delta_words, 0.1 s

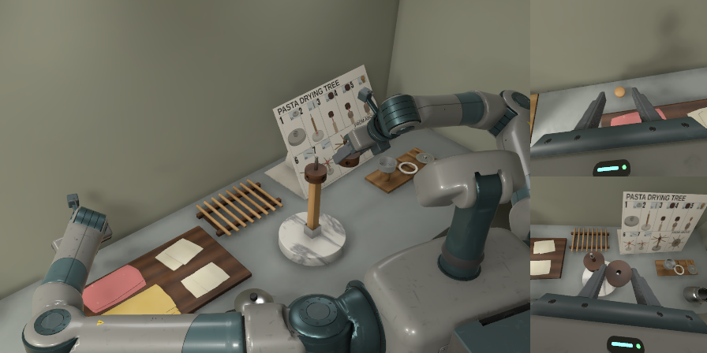R 205 850 1187, -30 79 53, 87 -1 50, 57. L -488 1053 1040, -38 80 47, 78 0 63, 62. Base. Camera 1156, 0 61 79, 100 1 0

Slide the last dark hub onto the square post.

R left 38 up 22 near 38 ccw 2 close 10 L right 0 B500500500
